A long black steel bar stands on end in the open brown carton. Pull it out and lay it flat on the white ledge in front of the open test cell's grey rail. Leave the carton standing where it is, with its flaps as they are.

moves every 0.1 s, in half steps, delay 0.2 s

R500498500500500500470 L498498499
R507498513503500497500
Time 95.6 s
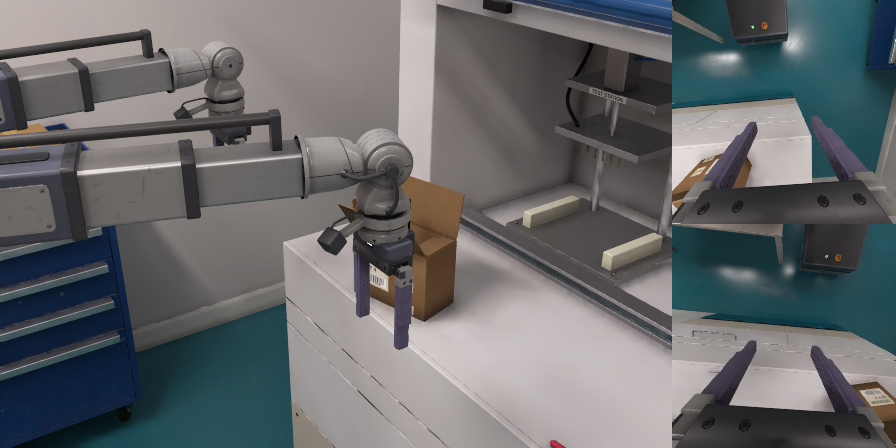C526 R510652471500600500448500586080e485590466 L446652589500600500448500585080e424590576

R521498535506498492500
R538496558511498486500 L499498502
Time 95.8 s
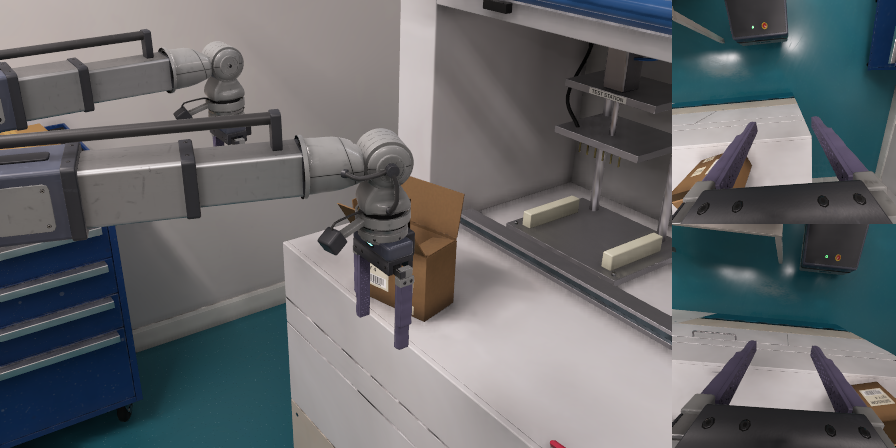C526 R510652472501600501448500586080e485590466 L446652589500600500448500585080e424590576

R551494580517498483500
R557490592519498479500
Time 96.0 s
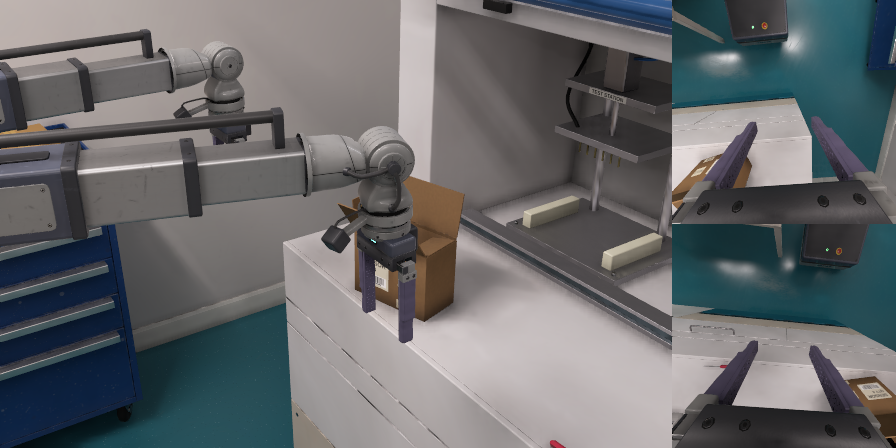C526 R514652478505600504447499585067e486590469 L446652589500600500448500585080e424590576

R558486593519496477500
R556484594519496477500
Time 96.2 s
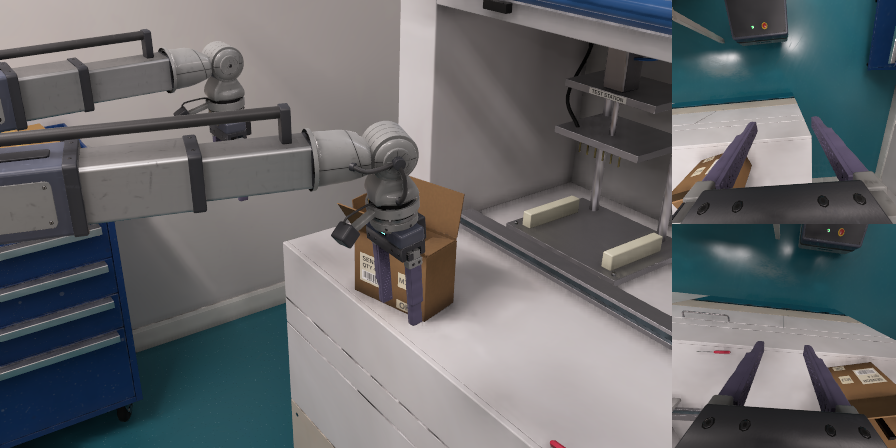C526 R520652487512599511447497585050e488590474 L446652589500600500448500585080e424590576

R554480595520496478500
R552478595519496479500
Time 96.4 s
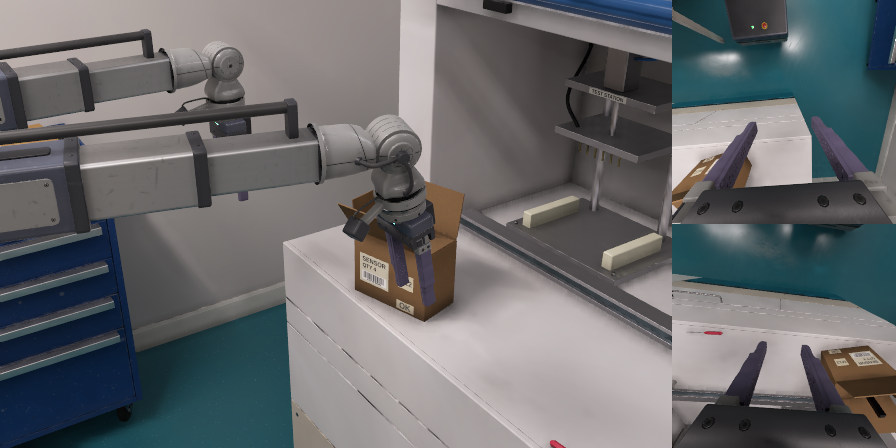C526 R526650497520596518445496583050e490590479 L446652589500600500448500585080e424590576

R548476597519496479500
R541474599516496480500
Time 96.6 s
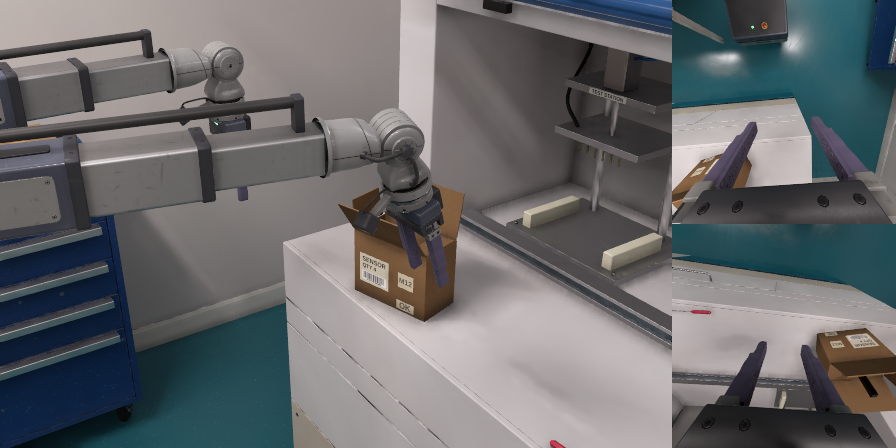C526 R532648507527593524444495582050e492590484 L446652589500600500448500585080e424590576

R534472602516496480500
R520472603515494481500
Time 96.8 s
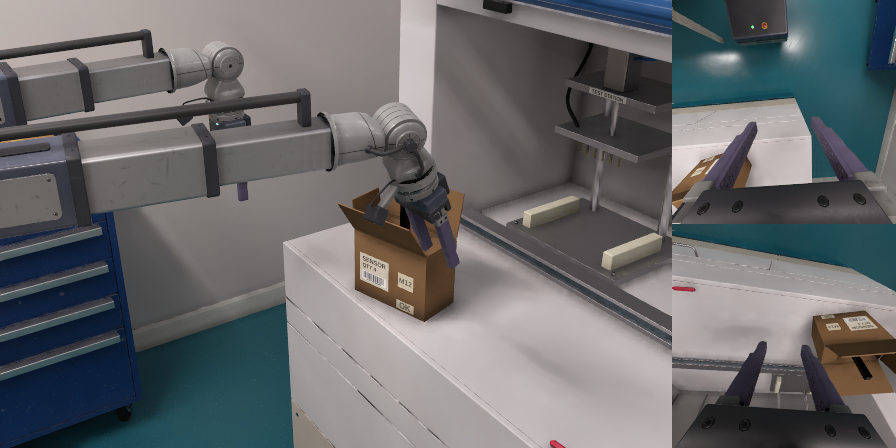C526 R537646518533589530442494581050e493590490 L446652589500600500448500585080e424590576

R501474604513492484500
R484480603510490488500
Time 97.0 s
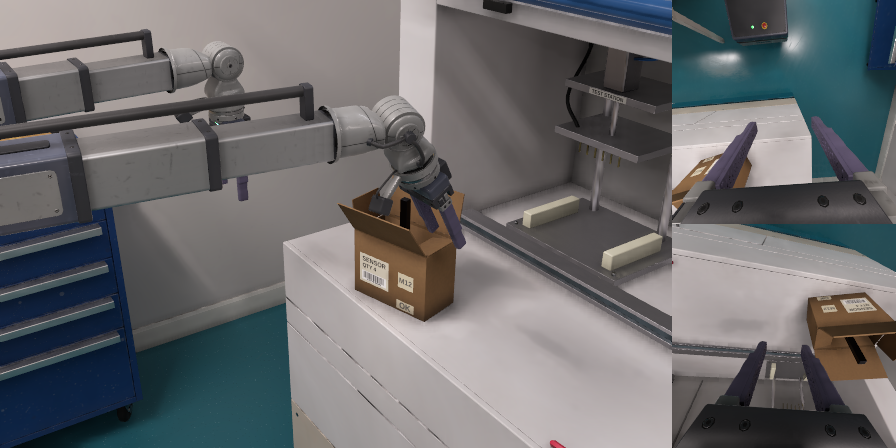C526 R540643529538585536440494580050e493590497 L446652589500600500448500585080e424590576

R471482600506488489500
R464488596503488493500
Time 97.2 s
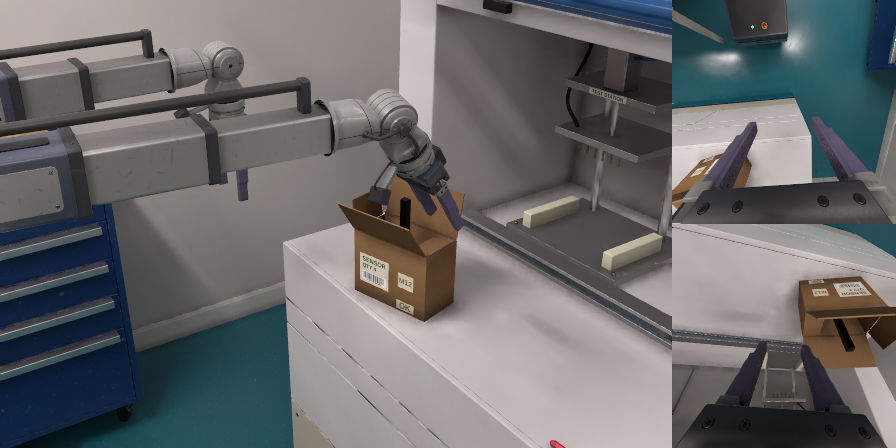C526 R538641543541582541436494577050e490590504 L446652589500600500448500585080e424590576

R456492596499488494500
R460496585497490495500
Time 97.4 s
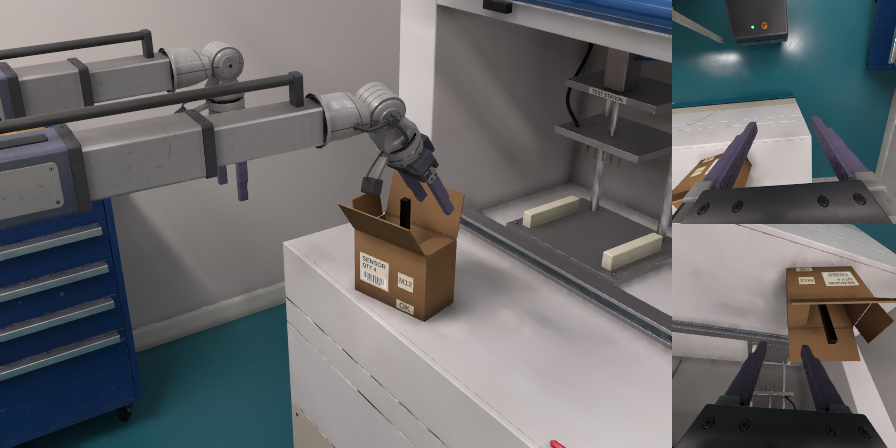C526 R535640550541580543433495574050e487590511 L446652589500600500448500585080e424590576

R466500571494490498500
R476502550496492499500
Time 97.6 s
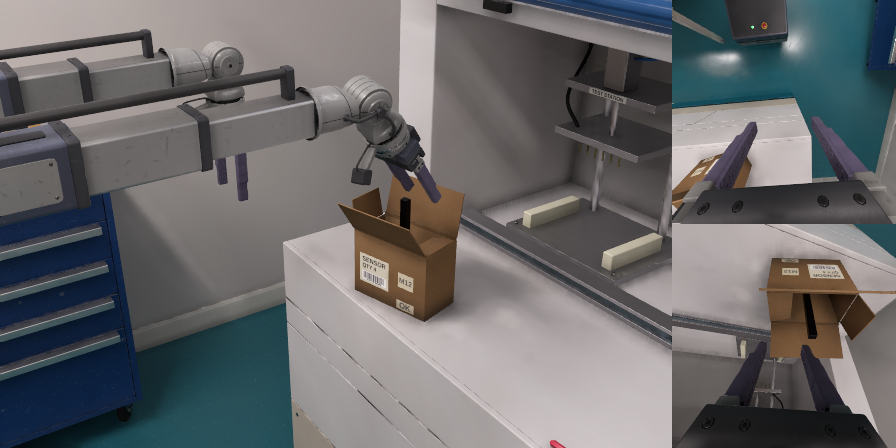C526 R530640560541580543430497572050e483590519 L446652589500600500448500585080e424590576

R486502530494494501500
R492502517
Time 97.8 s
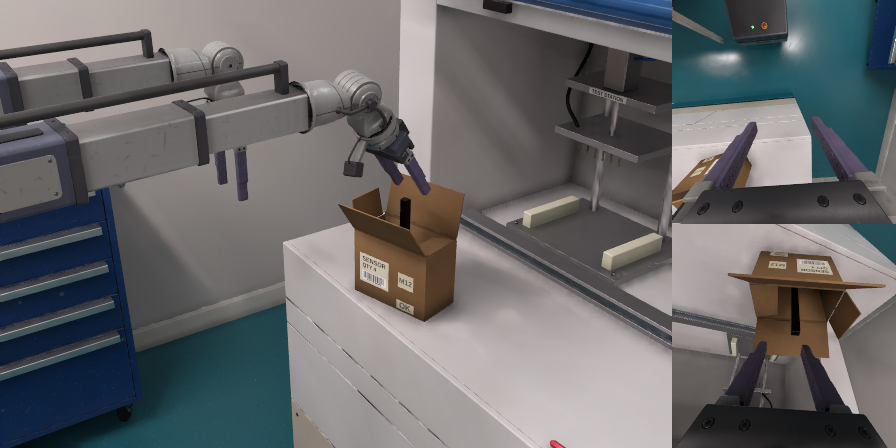C526 R528641566540581543428499570050e482590525 L446652589500600500448500585080e424590576

R495500509
hold
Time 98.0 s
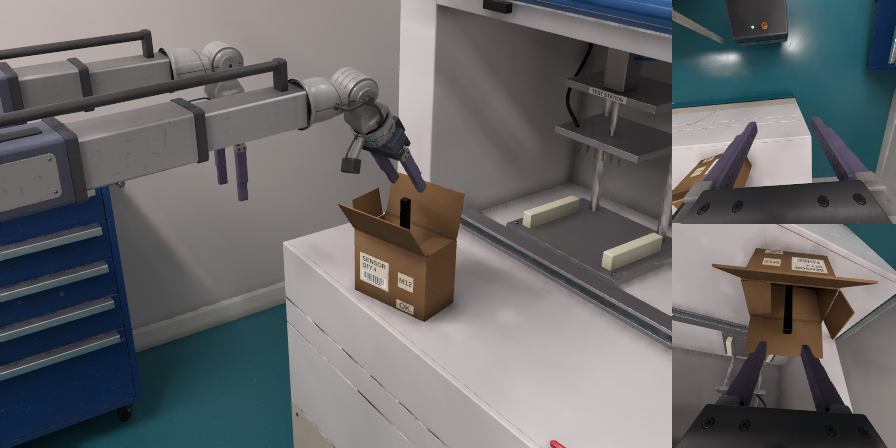C526 R527641568540582542427500569050e482590527 L446652589500600500448500585080e424590576

hold
hold
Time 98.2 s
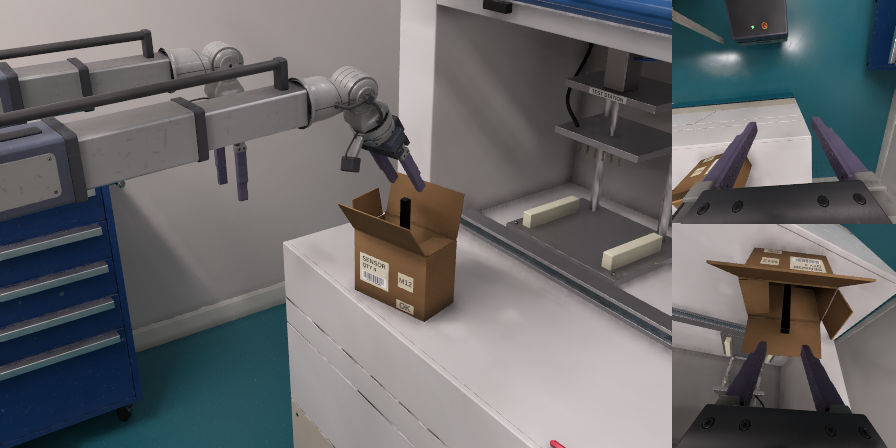C526 R527641569539582542427500569050e482590528 L446652589500600500448500585080e424590576

hold
hold
hold
R497498497
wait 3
